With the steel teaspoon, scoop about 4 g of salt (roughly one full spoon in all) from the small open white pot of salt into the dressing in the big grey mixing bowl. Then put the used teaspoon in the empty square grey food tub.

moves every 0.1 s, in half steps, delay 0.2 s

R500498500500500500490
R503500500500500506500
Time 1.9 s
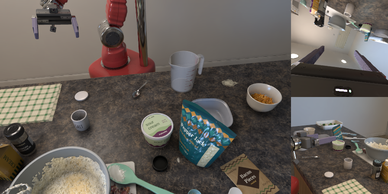C545 R411586427534506406592520534128

R507502499501500516479
R514506497503498531500
R521510496503498548474
R528516494504496564500
R534520491506494576481
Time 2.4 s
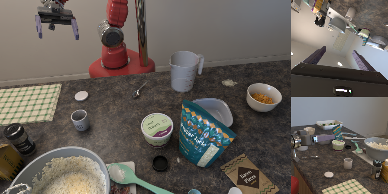C545 R413587426533513406587534535109

R535520493507490583500
R537522494510484586487
R534520494512480582500
R533518496509478574500
R531516497510476566490
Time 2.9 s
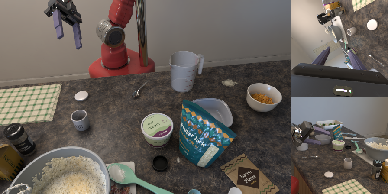C545 R423593424522540411538580546075

R530514499511474562500
R528514497511472559500
R528516497510470558489
R528514497510468555500
R528514500511468554488
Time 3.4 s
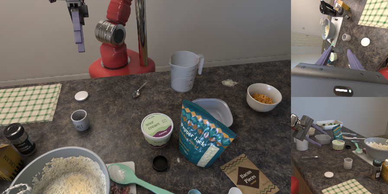C545 R431598423512559420475580555061

R530516499513464555500
R533516498514460557500
R534518500516454558489
R538522501517448559500
R540524503520442562500
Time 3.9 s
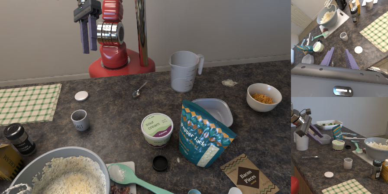C545 R440603423503572430423546545041

R541524501521438561500
R542524503521436558500
R542524506521434555500
R542526506520432554500
R542528506520432551500
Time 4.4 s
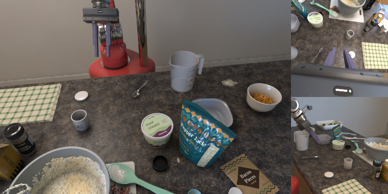C545 R451610423494583444401490495034

R544528507523430548500
R544528510524428547500
R544528510523426542500
R544528510521424541500
R544530510523424540500
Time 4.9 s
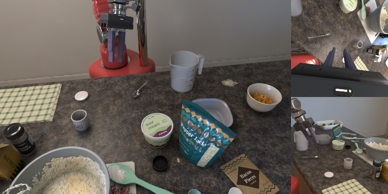C545 R462618425487589456439458433034

R547532510521422538500
R545532511520422537500
R545530511520422534500
R545530511521422532500
R541528510518428530500
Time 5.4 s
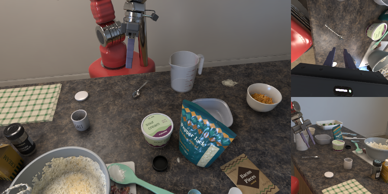C545 R475626428483591463515465408034

R537526508514434525500
R530528507511442520500
R523536506510450518500
R513546504509458517500
R508554503507464513500
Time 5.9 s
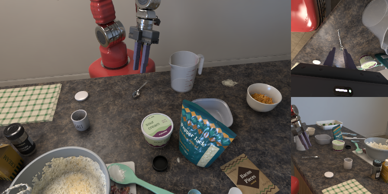C545 R484635430482592465573489433034

R504548501506472508500
R501534501504482507500
R500516500503492503500
hold
hold
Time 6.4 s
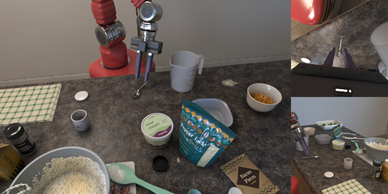C545 R486647431481592466589501454034

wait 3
R499496501
hold
R500496500
hold
hold
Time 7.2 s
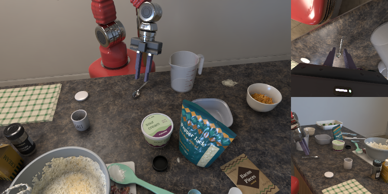C545 R486647431482592466589500454034

R500500500
R501504501
R503506500500500500496
R503508500
R503508500500500500492
R503508500500502500500
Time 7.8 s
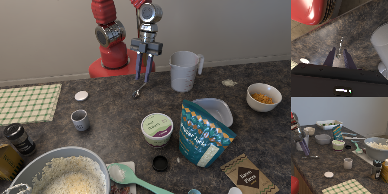C545 R486648431482592466589500454034

R503508500500502500496
R503508500
R503506500
R503506500
R500508500
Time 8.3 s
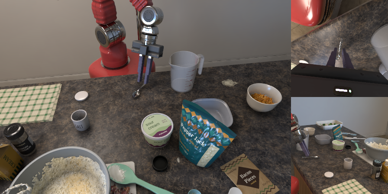C545 R487650431481592466588500453022

R500510500
R500508500
R500508500
R500508500
R500508500
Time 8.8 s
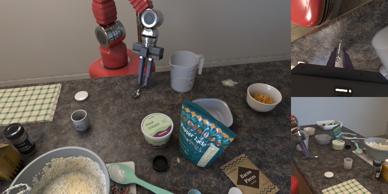C545 R487653431482592466588500453022

R500508500
R500508500
R500508500
R500498500
hold
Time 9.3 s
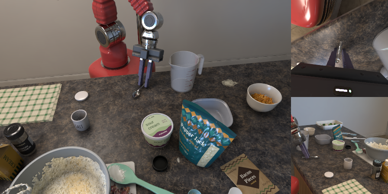C545 R487655430482592466588500453021

hold
hold
hold
hold
R500498500500500500478
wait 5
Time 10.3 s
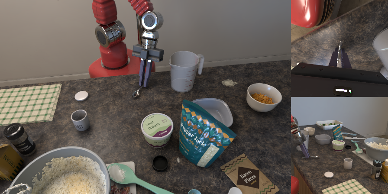C545 R487655430482592466588500453009

hold
hold
R500474494503508494500
R497448486504514487500
R494424475508522480500
R490410465511530475500
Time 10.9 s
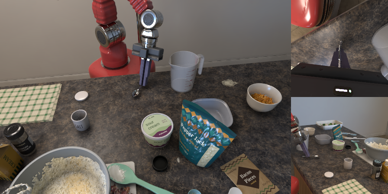C545 R487652430483593468586498450007

R484406456514536469500
R477410449514538466500
R469416444514538466500
R463422441515538467500
R457432435515538467500
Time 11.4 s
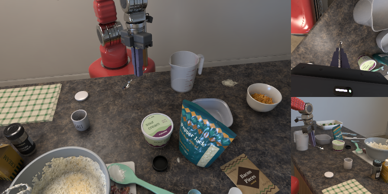C545 R484631420500598480568485428007

R449446429514538466500
R440462427514538466500
R433474425514538466500
R430484425514536469500
R429488427514536469500
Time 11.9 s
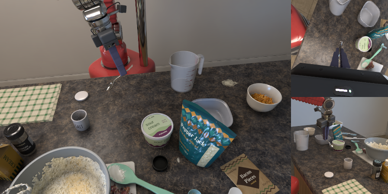C545 R469614400530595490529481406007

R426492427514536469500
R425496428514536469500
R429504435513536470500
R436510442511534472500
R452510458508526477500
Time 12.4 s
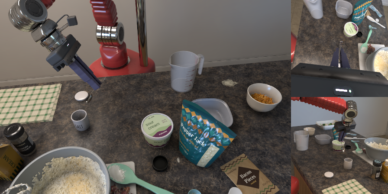C545 R449612380554584488491491401007

R467508473506516486500
R484504487501508493500
hold
hold
hold
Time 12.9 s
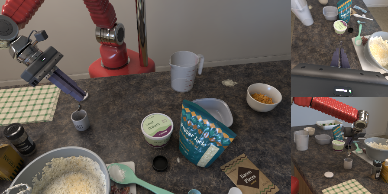C545 R439614372564575483474500403007

hold
R496504504500500494500
R487510507497500489500
R480520509494500483500
R480526511494500480500
R482532510496500479500
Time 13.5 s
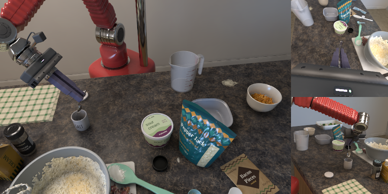C545 R438616373566573482474500403007

R486538506496500482500
R492542503497500489500
R497542503500500494500
R503534500501500501500
R507526499503500508500
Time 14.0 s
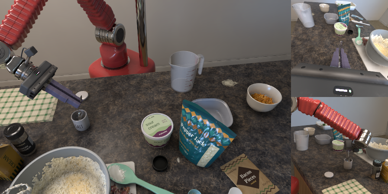C545 R433625374577560479474500403007

R511518500504500518500
R513512499506500528500
R511510497507500533500
R508508497509500534500
R504510499509500534500
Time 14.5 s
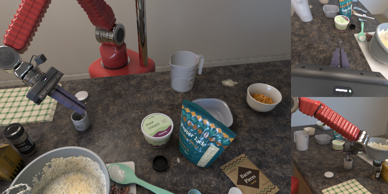C545 R435633374570569481474500403007

R501510499509500534500
R506506497509500534500
R511498497507500533500
R514494497507500533500
R516496496509500531500
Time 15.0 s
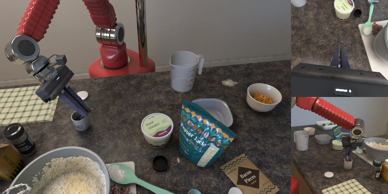C545 R437636373545588488474500403007

R516500496509500531500
R516500496509500531500
R514502497509500534500
R511504497509500534500
R511506497507500533500
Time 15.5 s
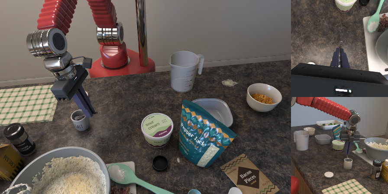C545 R441636372518598495474500403007

R508506497509500531500
R507508499509500531500
R507508499509500531500
R507510499509500534500
R503510500509500534500
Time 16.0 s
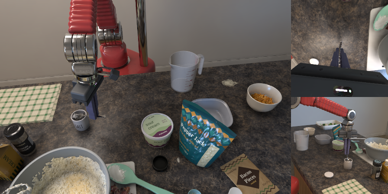C545 R444638372487599504474500404007

R503508500507500533500
R503504500509500531500
R503498500510500532500
R501494499509500531500
R501490499506500525500
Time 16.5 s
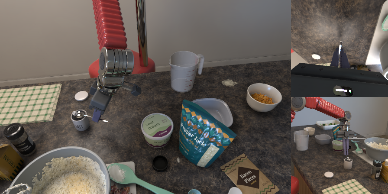C545 R445641371458590511474500404007

R503490500504500518500
R503492500503500511500
hold
hold
hold
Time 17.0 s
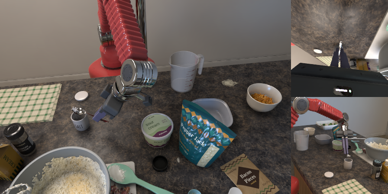C545 R445639371441579516474500404007

hold
hold
hold
hold
R503476497499492499500
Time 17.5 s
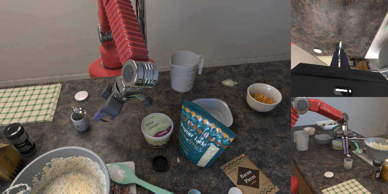C545 R445639371441579516474500404007

R507456490499484496500
R511444483497474494500
R513444479497468494500
R514450477497464494500
R514460477497464494500
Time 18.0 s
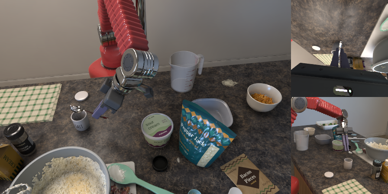C545 R446632369441580509484500401007

R511464477496464493500
R510464476497464492500
R507466476500464492500
R504466476500464492500
R504464473497464492500
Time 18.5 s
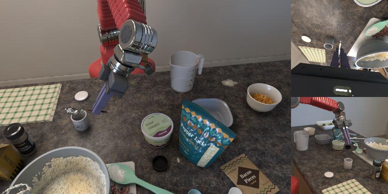C545 R450621363447584487518497402007

R504464465497466489500
R507468445499470484500
R513470425496476479500
R517478415493486473500
R518484414490496468500
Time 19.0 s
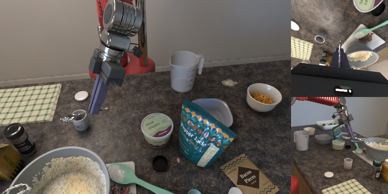C545 R451612353463588472547492412007

R515490422490502465500
R514490435490504465500
R510492445490504465500
R508492452490506465500
R507492456490506465500
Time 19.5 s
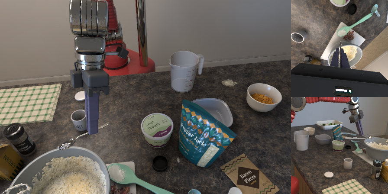C545 R455609332491593464546472416007

R504492459490506465500
R501492462490510465500
R501490467489512466500
R501492476487514468500
R500490483487516468500
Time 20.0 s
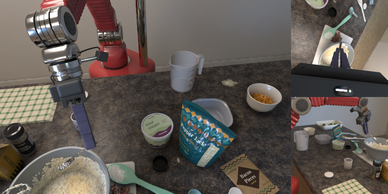C545 R456607320518588455528452417007

R497492489487520470500
R496490490489520472500
R496490493489520472500
R494492494489520472500
R493492496487522473500
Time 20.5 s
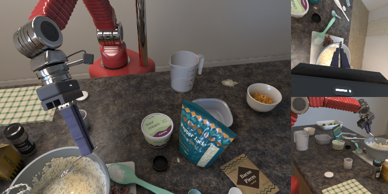C545 R456605315532576443502439421007

R491492494489520472500
R491492494489520472500
R490494496489520472500
R492492497489522472500
R489492497489522472500
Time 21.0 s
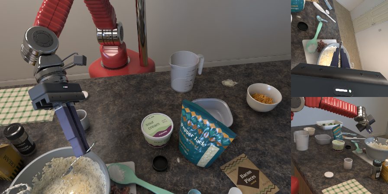C545 R454604313538557427467435431007

R487494499490520473500
R487494499489520475500
R490496499490516479500
R493496499493512484500
R496496499496506490500
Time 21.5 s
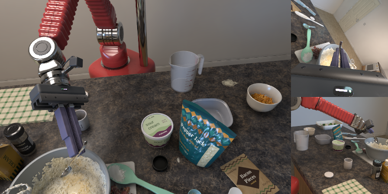C545 R450602312535540415439441447007

hold
hold
hold
hold
hold
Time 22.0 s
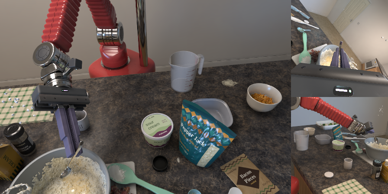C545 R449602312533534412432444453007

hold
hold
hold
hold
hold
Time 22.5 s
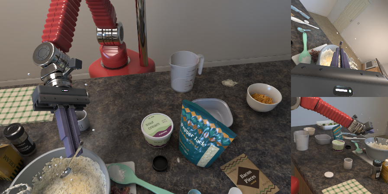C545 R449602312533534412432444453007

hold
hold
hold
hold
hold
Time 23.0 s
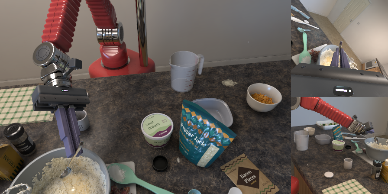C545 R449602312533534412432444453007

hold
hold
hold
hold
hold
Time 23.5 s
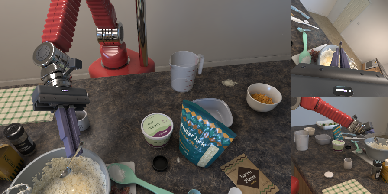C545 R449602312533534412432444453007

hold
hold
hold
hold
hold
